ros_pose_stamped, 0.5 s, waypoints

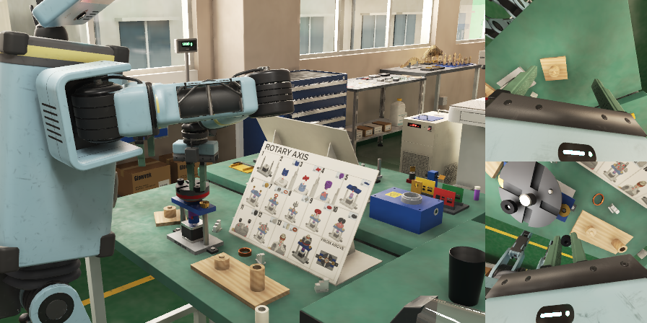R 340 -81 203, 0 -1 -100, 61 -79 0, 19. L 385 266 201, 0 0 -100, 71 70 0, 106. Base. Camera -389 -1135 643, 62 73 -28, 76 -65 -2
right_pose: {position: {x: 0.3395, y: -0.0807, z: 0.2032}, orientation: {x: 0.947, y: 0.322, z: -0.002, w: 0.003}}
right_gripper: {position: 0.0188}
left_pose: {position: {x: 0.3852, y: 0.2657, z: 0.2014}, orientation: {x: 0.386, y: 0.923, z: 0.000, w: 0.000}}
left_gripper: {position: 0.1061}
base: {forward: 0.0000, left: 0.0000, turn_left: 0.000}

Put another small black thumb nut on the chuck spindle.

right_pose: {position: {x: 0.3989, y: -0.0258, z: 0.2225}, orientation: {x: 0.865, y: 0.502, z: 0.001, w: -0.001}}
right_gripper: {position: 0.0000}
left_pose: {position: {x: 0.3854, y: 0.2657, z: 0.2015}, orientation: {x: 0.386, y: 0.923, z: 0.000, w: 0.001}}
base: {forward: 0.0001, left: 0.0001, turn_left: 0.000}
